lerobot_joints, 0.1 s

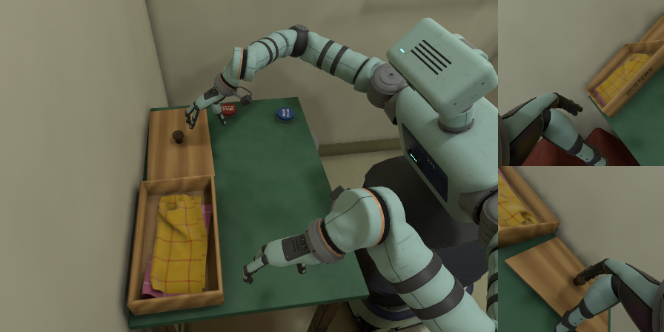R joints 99 80 -54 101 94 -93 80, 678 -286 93, 4 -2 -100, 99 -10 5, 80, tips 12 -7 104, 17 84 106, 4 86 106. L joints 105 75 -43 107 106 -106 81, 637 211 176, 9 -1 -100, -99 12 -9, 78, tips 13 7 104, 18 -83 106, 3 -85 105. Torso joints 43. Base. Camera 742 437 723, -16 -64 -75, -97 25 0
{"right_j1.pos": 99.5, "right_j2.pos": 80.1, "right_j3.pos": -54.3, "right_j4.pos": 101.2, "right_j5.pos": 94.3, "right_j6.pos": -92.5, "right_j7.pos": 79.7, "right_grip.pos": 99, "right_thumb_x.pos": 12.4, "right_thumb_y.pos": -7.1, "right_thumb_z.pos": 104.2, "right_index_x.pos": 17.5, "right_index_y.pos": 84.3, "right_index_z.pos": 105.8, "right_middle_x.pos": 3.6, "right_middle_y.pos": 86.0, "right_middle_z.pos": 105.6, "left_j1.pos": 104.5, "left_j2.pos": 75.3, "left_j3.pos": -42.8, "left_j4.pos": 106.9, "left_j5.pos": 106.2, "left_j6.pos": -105.7, "left_j7.pos": 80.9, "left_grip.pos": 97, "left_thumb_x.pos": 12.5, "left_thumb_y.pos": 6.6, "left_thumb_z.pos": 104.4, "left_index_x.pos": 17.8, "left_index_y.pos": -82.7, "left_index_z.pos": 106.2, "left_middle_x.pos": 3.4, "left_middle_y.pos": -85.2, "left_middle_z.pos": 105.4, "t1.pos": 43.4, "forward.pos": 0.0, "left.pos": 0.0, "turn_left.pos": 0.0}

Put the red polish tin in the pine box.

{"right_j1.pos": 94.2, "right_j2.pos": 89.8, "right_j3.pos": -51.8, "right_j4.pos": 104.8, "right_j5.pos": 97.7, "right_j6.pos": -87.2, "right_j7.pos": 73.9, "right_grip.pos": 99, "right_thumb_x.pos": 12.4, "right_thumb_y.pos": -7.3, "right_thumb_z.pos": 104.8, "right_index_x.pos": 17.5, "right_index_y.pos": 86.3, "right_index_z.pos": 105.7, "right_middle_x.pos": 3.6, "right_middle_y.pos": 86.1, "right_middle_z.pos": 105.6, "left_j1.pos": 104.5, "left_j2.pos": 75.2, "left_j3.pos": -42.8, "left_j4.pos": 106.9, "left_j5.pos": 106.2, "left_j6.pos": -105.8, "left_j7.pos": 80.9, "left_grip.pos": 97, "left_thumb_x.pos": 12.6, "left_thumb_y.pos": 6.2, "left_thumb_z.pos": 104.9, "left_index_x.pos": 17.8, "left_index_y.pos": -84.8, "left_index_z.pos": 105.3, "left_middle_x.pos": 3.4, "left_middle_y.pos": -85.3, "left_middle_z.pos": 105.4, "t1.pos": 43.4, "forward.pos": 0.1, "left.pos": 0.2, "turn_left.pos": 0.0}
